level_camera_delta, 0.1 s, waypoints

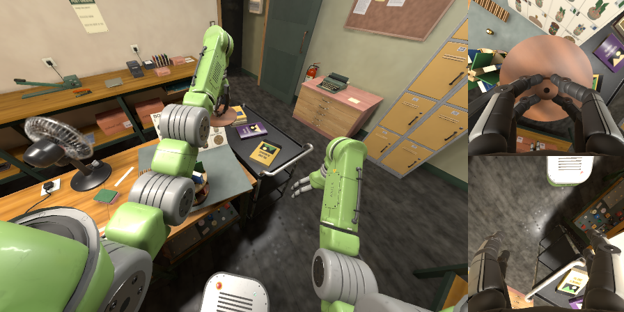R 314 577 300, 0 100 -1, -98 0 17, 126, tips 18 -74 147, 18 74 147, -18 74 147, -18 -74 147. L -72 384 605, -9 99 6, 59 0 81, 10, tips 19 14 145, 18 -13 145, -18 -16 144, -18 18 146. Base. Head 10 48. Camera 789, 0 75 66, 100 0 0

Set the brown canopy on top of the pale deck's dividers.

R499497500501500500500 L499499498501499499490t499490496i501519491m501517492r501480491 B436554500 E498499
